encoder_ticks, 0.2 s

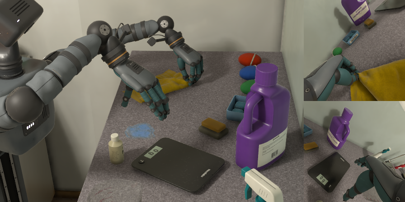R joints 121 12 -80 82 -97 98 -111, 463 27 214, 0 0 -100, 100 0 0, 96, tips 15 -12 123, 21 106 124, 4 106 125, -13 107 122, -28 104 102. L joints -46 80 62 74 105 -71 -41, 376 537 19, 7 -2 -100, -97 25 -7, 0, tips 15 -40 125, 21 -54 126, 3 -51 126, -13 -52 122, -28 -53 110. Torso joints 649. Camera 994 -954 879, -40 77 -50, 90 44 -5
3423,2183,1138,2986,943,3160,791,96,15,-12,123,21,106,124,4,106,125,-13,107,122,-28,104,102,1525,2961,2759,2891,3243,1235,1578,0,15,-40,125,21,-54,126,3,-51,126,-13,-52,122,-28,-53,110,649

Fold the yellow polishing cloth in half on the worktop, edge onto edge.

3424,2183,1138,2986,943,3160,791,96,15,-12,123,21,106,124,4,106,125,-13,107,122,-28,104,102,1525,2962,2757,2889,3245,1237,1577,23,15,-27,124,21,-67,125,4,-66,125,-13,-64,122,-28,-66,110,649
